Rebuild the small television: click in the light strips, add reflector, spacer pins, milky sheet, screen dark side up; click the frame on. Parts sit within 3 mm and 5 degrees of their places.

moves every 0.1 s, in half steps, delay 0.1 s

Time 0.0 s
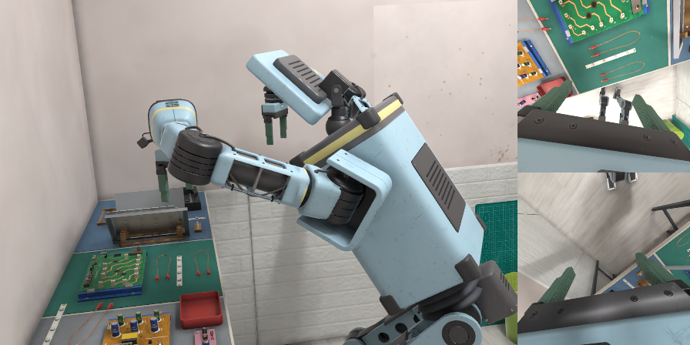C514 R512582711500600500458500409110e577554741 L442596606501600500542500591110e464555533

hold
B503499504
B510495514
B519490528
B528486541
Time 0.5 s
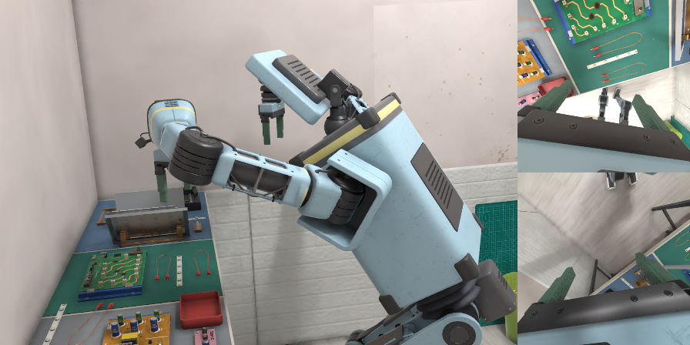C514 R507582711500600500461500408110e574554743 L440595603500600500539500592110e463555532

B536483553
B543481562
B548479568
B550477572
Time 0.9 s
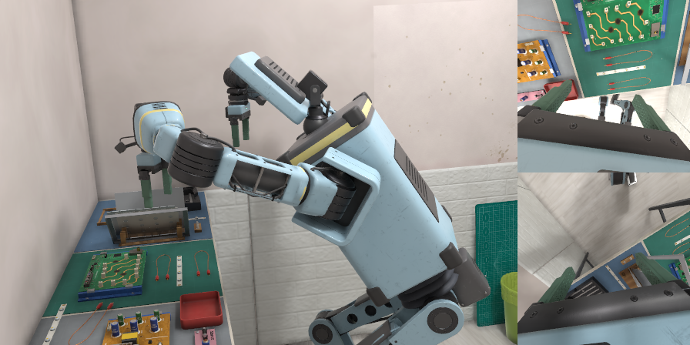C514 R477582710500600500477500403110e541554752 L429596593500600500523500597110e464555527

B550477573
B549478571
B546480566
B541482559
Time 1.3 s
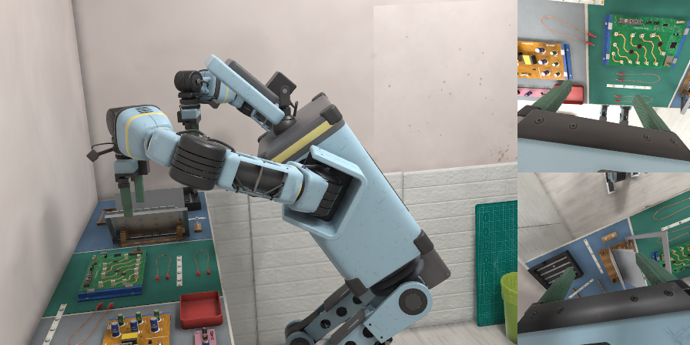C514 R438582702500600500499500400110e492554756 L417596577500600500501500600110e466555520

B533485549
B525488537
B516492524
B507497510
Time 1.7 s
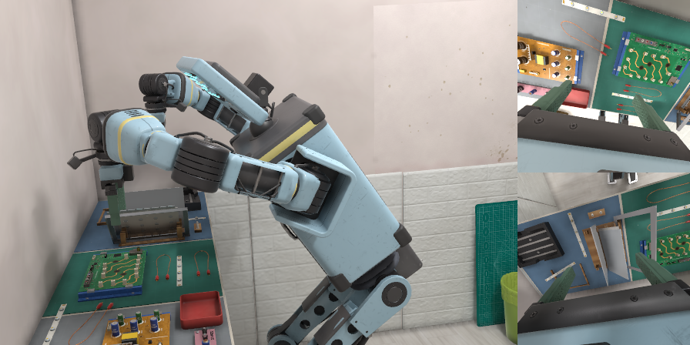C514 R415583692500600500513500401110e457554753 L411596565501600500487500599110e468555515

hold
hold
hold
hold
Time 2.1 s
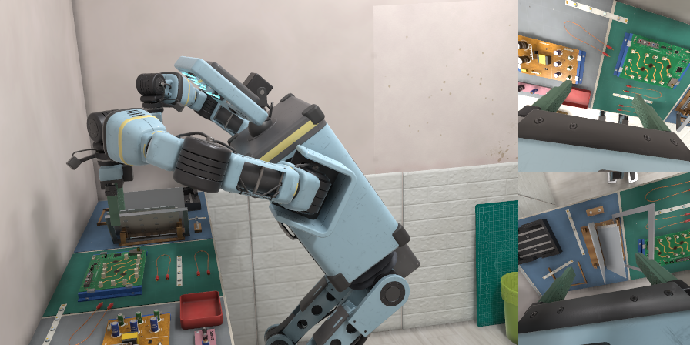C514 R414582691500600500513500401110e453554752 L412596564500600500486500599110e469555515

hold
hold
hold
R506500474500510500500
R513500444500522500484
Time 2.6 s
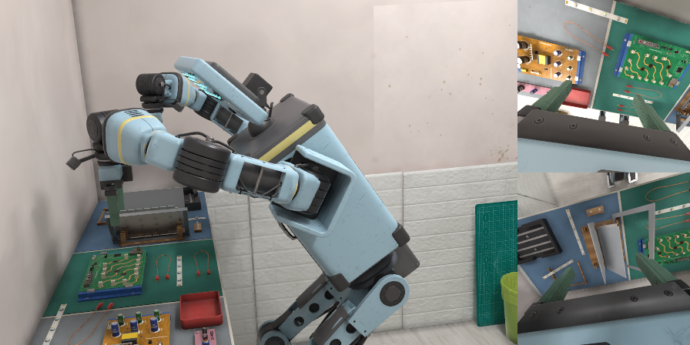C514 R414582691500600500513500401110e453554752 L411596564500600500486500599110e469555515

R519500418500530500500
R522500402500536500474
R523500396500540500500e460474430
R524500394500540500476e465472426
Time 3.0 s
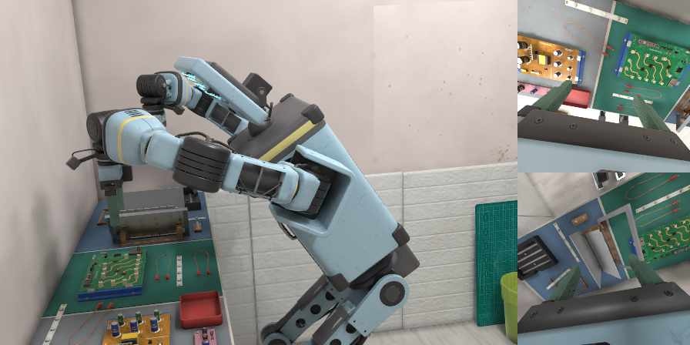C514 R417582675500600500492500400080e447549742 L411596564500600500486500599110e469555515

R525502397498540499500e466478422
R525506397498542499478e468484418
R524518398498544499500
R522530402500546500489
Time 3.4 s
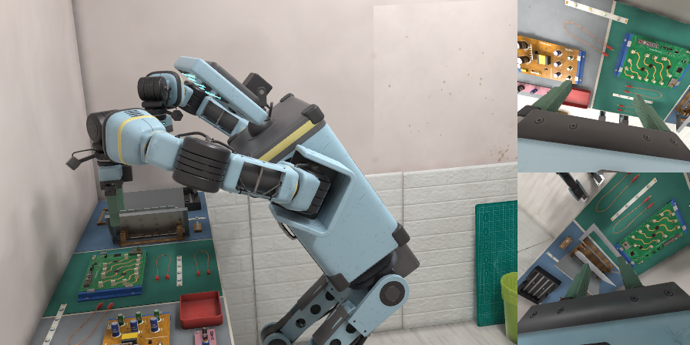C514 R423583651500600500462500408042e440544725 L411596565500600500486500599110e469555515

R520548412500546500500e475504426
R518564420500546500497e466530433
R516578434498546499500e469536443
R513588444497544501500
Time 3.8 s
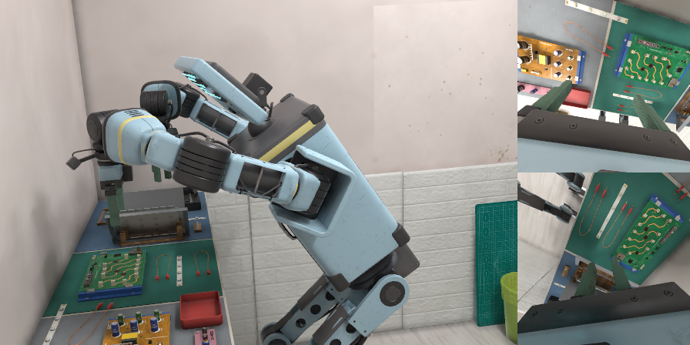C514 R427593631500600501433501426028e433545708 L411596564500600500486500599110e469555515

R511594454499542502500
R511598459500540500500
R511600459498540499500
R511598459498540499500e488530450
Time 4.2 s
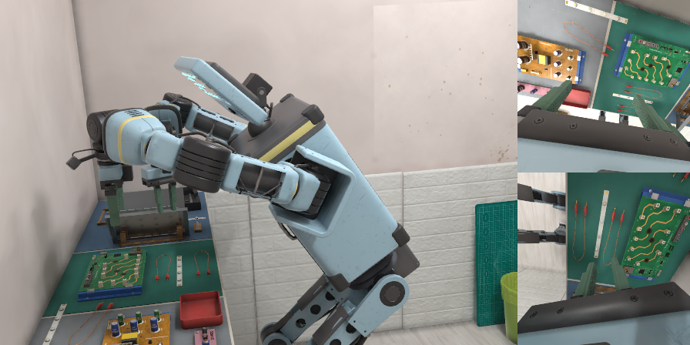C514 R430613620500600501412500452028e429552697 L411596565500600500486500599110e469555515

R510592460500538500500
R508584464499536502500
R507566472499528502500
R504544482500518500500
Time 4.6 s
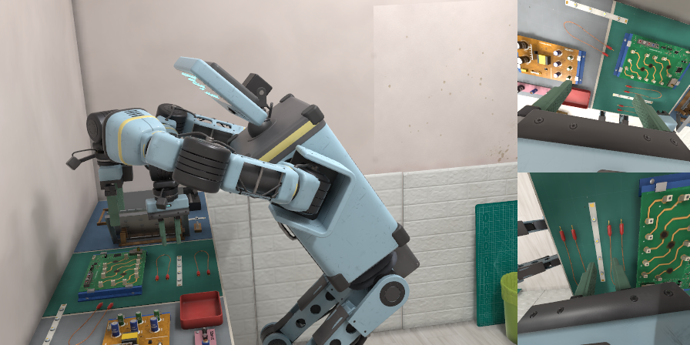C514 R432634612500600500402500479028e427559686 L411596564500600500486500599110e469555515

R502520492
hold
hold
hold
R500500500
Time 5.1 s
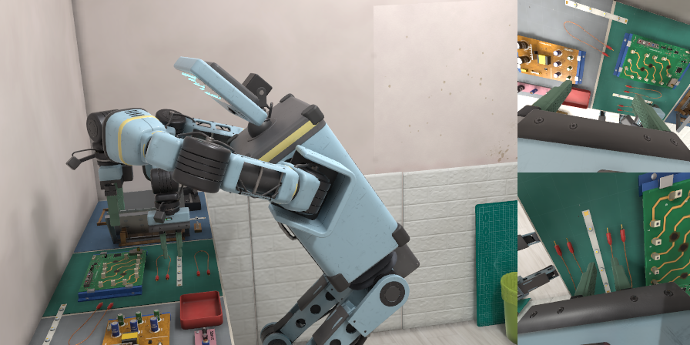C514 R432640609500600500401500487028e426562682 L411596565500600500486500599110e469555515

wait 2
R508520511500500500497
R516540521
R515544520
R507540512
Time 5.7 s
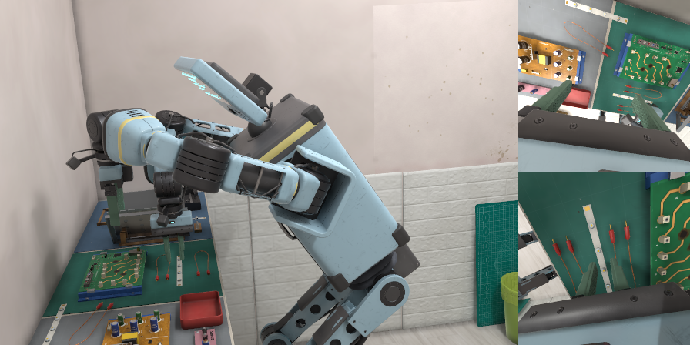C514 R434644611500600500401500487025e425564683 L411596564500600500486500599110e469555515

R504536506
R502528501e498510495
R502516501e501500494
R500508500e500500500
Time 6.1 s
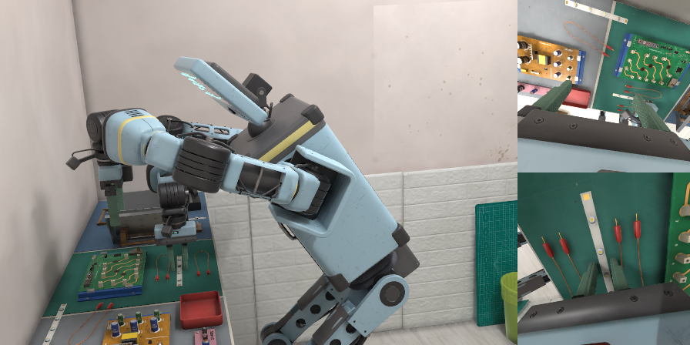C514 R435652613500600500401500487024e425567683 L411596564500600500486500599110e469555515

hold
R500508500499500497475
hold
hold
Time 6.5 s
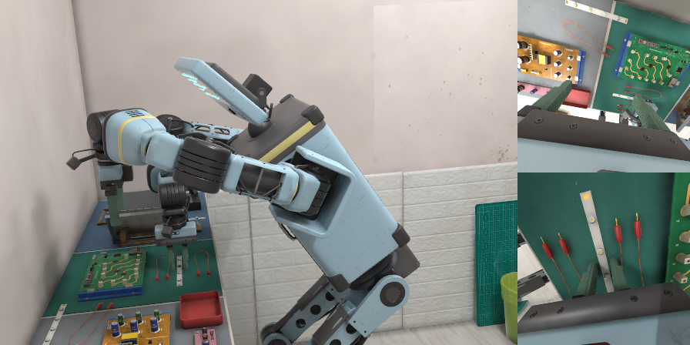C514 R435652613500600500401500487025e425567683 L411596565500600500486500599110e469555515

hold
hold
hold
R503508499501500498500
hold
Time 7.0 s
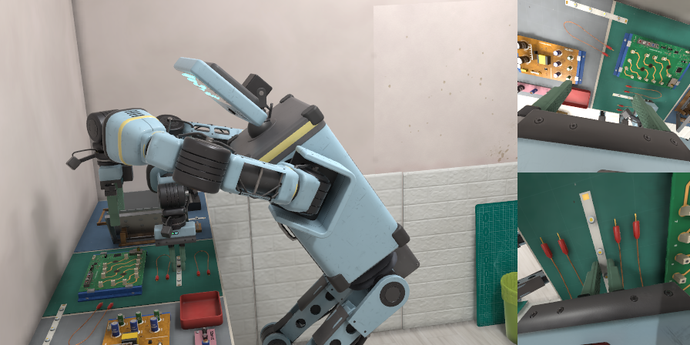C514 R434652613499600500401499487013e425567683 L411596565500600500486500599110e469555515

hold
hold
R502480501
R502450501
R500418500
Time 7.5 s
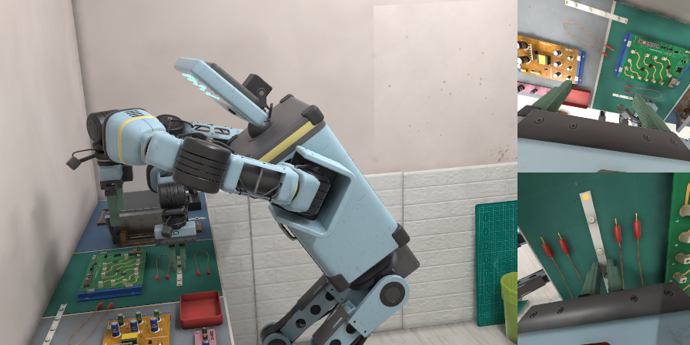C514 R435651613500600500401500487013e425566683 L411596564500600500486500599110e469555515

R500402500
R499394502e517444519
R497396505e519444520
R495400520500498500500
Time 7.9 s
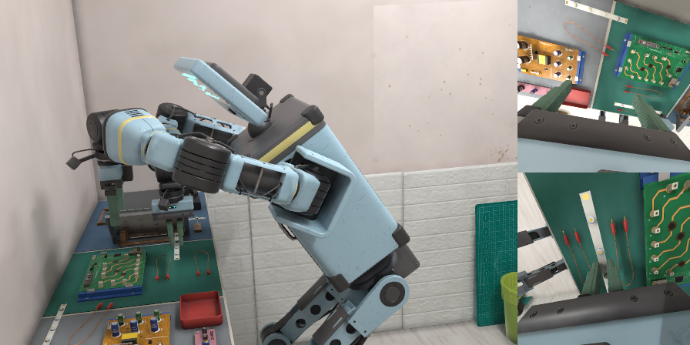C514 R435630613500600500401500487013e428556688 L411596565500600500486500599110e469555515

R491408538
R486426562
R483446583
R479470594e504516597
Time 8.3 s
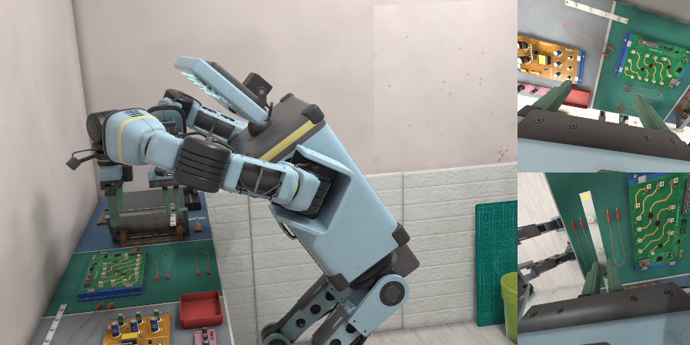C514 R433610621500600500401500486013e431547698 L411596564500600500486500599110e469555515

R479488601e505530600
R477500604502500501500e514528600
R478500602e526520599
R479500601500498500500e533520593
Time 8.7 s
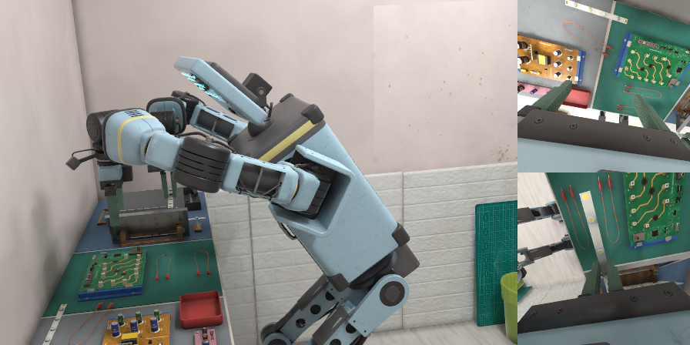C514 R428606646500600500401500486013e435553726 L411596565500600500486500599110e469555515

R478500602e538524591
R478500602e543528587
R478500602e547530582
R478500602e551530575
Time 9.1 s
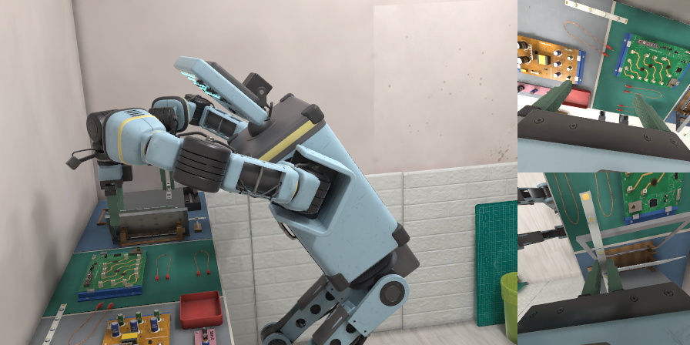C514 R424606666500600499401500485013e442557741 L411596565500600500486500599110e469555515

R478500602e551534569
R478500602e554534563
R478500602502498501500e554530554
R478500602e553528547
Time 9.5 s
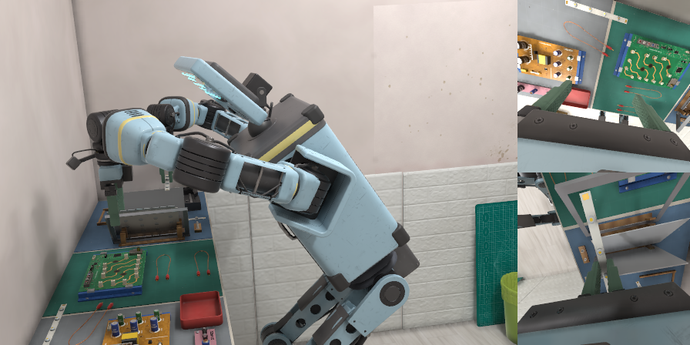C514 R419606689500600499401500485013e454564757 L411596565500600500486500599110e469555515

R478500602
R478500602
R478500602
R476502602
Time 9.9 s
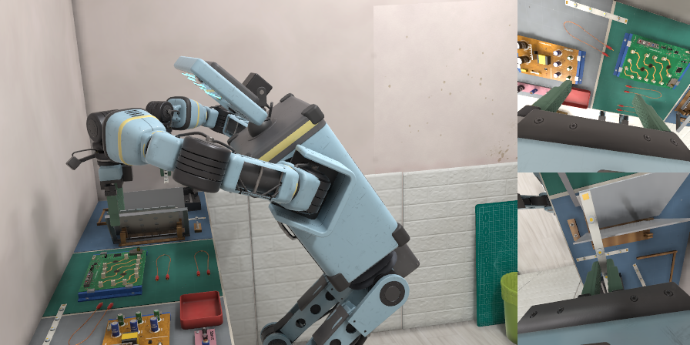C514 R415606712500600499401500484013e465571767 L411596565500600500486500599110e469555515

R477506600
R479516601
R479526599502498501500
R479536596
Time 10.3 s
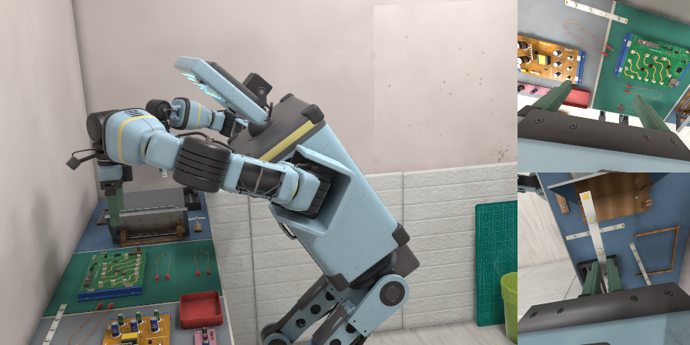C514 R410608734500600499401500484013e473577771 L411596564500600500486500599110e469555515

R479546590
R481556586
R482564580
R484568576
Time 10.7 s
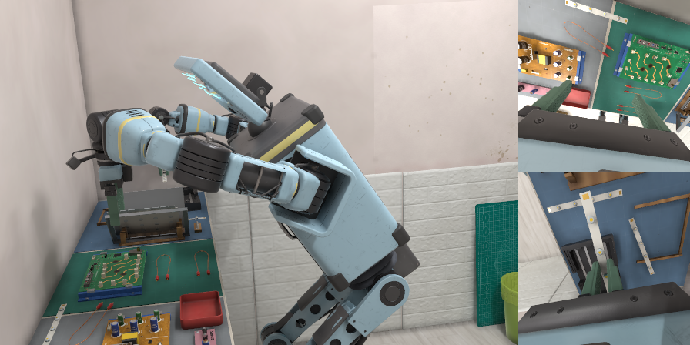C514 R406618754500600499401500483013e478581774 L411596564500600500486500599110e469555515

R483570572
R485564564
R488554552499498502500
R493544534
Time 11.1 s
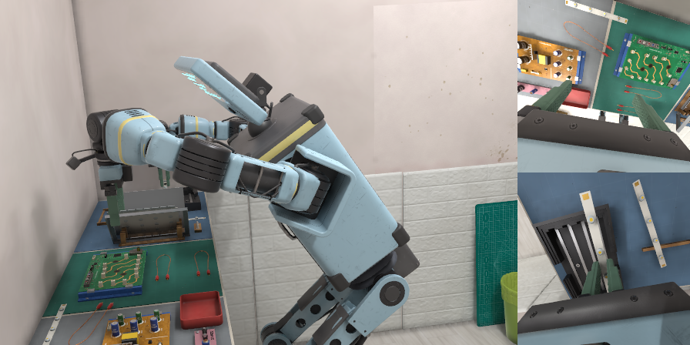C514 R403633770500600499401500483013e479584774 L411596565500600500486500599110e469555515

R496536518
R498520508
hold
hold
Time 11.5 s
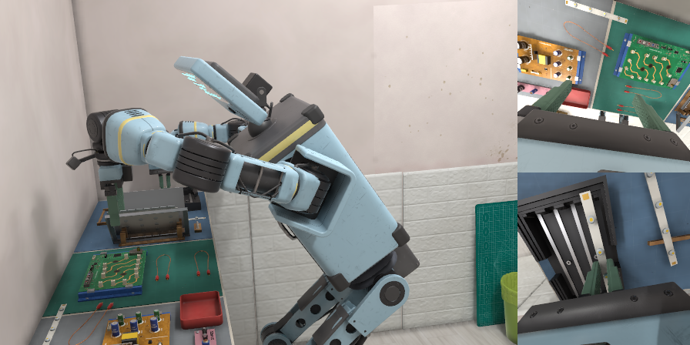C514 R402641776500600499402499482013e479585774 L411596565500600500486500599110e469555515

hold
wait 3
R499510497494500499500
R500520496489500499500
R500522496492500498500
